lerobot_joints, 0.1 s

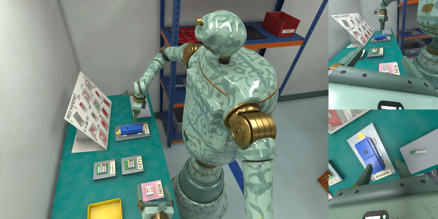R joints 23 68 -52 124 68 -84 -85, 346 -319 892, 22 0 -98, -28 -96 -6, 64. L joints 9 49 -31 91 -69 79 -149, 344 179 944, -1 -99 -16, -93 7 -36, 110. Torso joints 415. Base. Camera 411 575 1748, -19 -71 -67, -97 25 2
{"right_j1.pos": 23.3, "right_j2.pos": 67.7, "right_j3.pos": -52.1, "right_j4.pos": 124.2, "right_j5.pos": 68.4, "right_j6.pos": -84.3, "right_j7.pos": -84.5, "right_grip.pos": 58, "left_j1.pos": 9.0, "left_j2.pos": 48.7, "left_j3.pos": -31.0, "left_j4.pos": 91.5, "left_j5.pos": -69.3, "left_j6.pos": 78.9, "left_j7.pos": -148.5, "left_grip.pos": 100, "t1.pos": 414.6, "forward.pos": 0.0, "left.pos": 0.0, "turn_left.pos": 0.0}

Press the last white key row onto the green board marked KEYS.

{"right_j1.pos": 22.0, "right_j2.pos": 74.2, "right_j3.pos": -51.4, "right_j4.pos": 119.1, "right_j5.pos": 76.2, "right_j6.pos": -78.3, "right_j7.pos": -92.8, "right_grip.pos": 58, "left_j1.pos": 9.0, "left_j2.pos": 48.7, "left_j3.pos": -31.0, "left_j4.pos": 91.5, "left_j5.pos": -69.4, "left_j6.pos": 78.9, "left_j7.pos": -148.5, "left_grip.pos": 100, "t1.pos": 414.6, "forward.pos": 0.0, "left.pos": 0.0, "turn_left.pos": 0.0}
